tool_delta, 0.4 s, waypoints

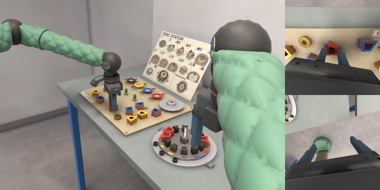R 151 313 382, 0 100 0, 57 0 -82, 110. L -128 556 1024, 0 100 0, -38 0 93, 31. Camera 1437, 1 44 90, 100 -2 0

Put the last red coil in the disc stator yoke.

R500500500 L500500492500500500490
